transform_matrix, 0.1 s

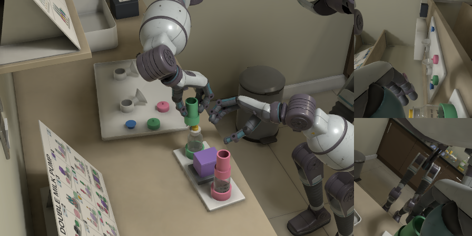R 705 -38 197, -3 0 -100, -100 -1 3, 28, tips 21 34 153, 34 82 155, 9 82 154. L 628 20 124, 81 -19 -55, 4 96 -28, 63, tips 21 -16 153, 34 -99 155, 9 -100 154. Base. Camera 1371 1058 1213, -38 -67 -64, -87 50 -1
right matrix: 0.006 -0.999 -0.034 0.705 -1.000 -0.006 0.000 -0.038 0.000 0.034 -0.999 0.197; gripper: 0.028; thumb: 0.021 0.034 0.153; index: 0.034 0.082 0.155; middle: 0.009 0.082 0.154
left matrix: -0.585 0.035 0.811 0.628 -0.208 0.959 -0.192 0.020 -0.784 -0.281 -0.553 0.124; gripper: 0.063; thumb: 0.021 -0.016 0.153; index: 0.034 -0.099 0.155; middle: 0.009 -0.100 0.154
base: 0.000 0.000 0.000

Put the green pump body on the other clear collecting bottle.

right matrix: 0.076 -0.996 -0.038 0.700 -0.997 -0.076 -0.010 -0.027 0.007 0.038 -0.999 0.187; gripper: 0.013; thumb: 0.023 0.053 0.148; index: 0.032 0.071 0.152; middle: 0.008 0.074 0.151
left matrix: -0.428 0.087 0.900 0.618 -0.043 0.992 -0.116 -0.008 -0.903 -0.089 -0.421 0.109; index: 0.034 -0.100 0.155
